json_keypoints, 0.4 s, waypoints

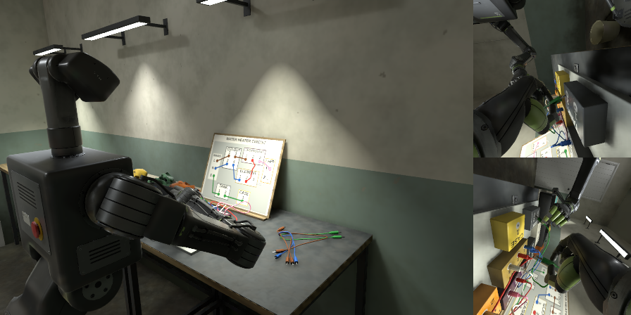R 485 197 140, 83 35 -43, -34 94 10, 3, tips 17 31 106, 19 54 108, 7 45 63, -10 43 56, -22 41 51. L 455 330 79, 70 -48 -53, 49 86 -13, 0, tips 18 -38 105, 18 -59 107, 6 -45 63, -10 -42 56, -22 -42 51. Base. Camera -227 -735 564, 72 67 -21, 68 -74 -4
{"right": {"points": [385.2, 155.6, 192.3, 488.8, 186.5, 139.1, 481.2, 207.9, 141.5], "thumb": [16.5, 31.5, 106.1], "index": [18.8, 53.8, 107.8], "middle": [6.6, 45.0, 63.4], "ring": [-9.8, 43.3, 56.3], "little": [-21.9, 41.3, 51.0]}, "left": {"points": [371.0, 388.1, 141.5, 460.2, 338.9, 77.3, 450.3, 321.7, 79.8], "thumb": [17.9, -37.5, 105.4], "index": [18.3, -58.6, 107.3], "middle": [6.2, -45.0, 62.7], "ring": [-9.8, -42.3, 56.3], "little": [-21.9, -41.6, 51.2]}, "base": [0.0, 0.0, 0.000]}

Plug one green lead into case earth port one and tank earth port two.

{"right": {"points": [385.1, 155.7, 192.6, 488.2, 187.9, 139.4, 481.5, 206.7, 141.5], "thumb": [15.9, 32.9, 105.0], "index": [20.2, 48.2, 104.5], "middle": [6.6, 44.9, 63.2], "ring": [-10.2, 43.2, 55.6], "little": [-21.6, 41.8, 51.0]}, "left": {"points": [371.0, 387.0, 136.3, 460.1, 337.8, 72.0, 450.2, 320.6, 74.5], "thumb": [18.7, -45.0, 101.9], "index": [19.6, -50.5, 103.0], "middle": [6.2, -44.8, 63.3], "ring": [-9.9, -41.7, 56.8], "little": [-21.5, -41.7, 51.0]}, "base": [0.2, 0.0, 0.000]}
